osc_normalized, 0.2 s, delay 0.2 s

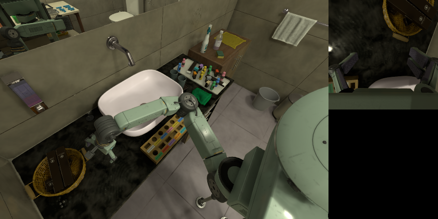R 742 203 165, 28 18 -94, 96 6 29, 120. Base. Camera 377 284 864, 32 -53 -78, -80 -59 7

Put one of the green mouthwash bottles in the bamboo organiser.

[-0.066, -0.170, 0.084, 0.069, 0.013, -0.221, -0.99, 0.000, 0.000, 0.000]
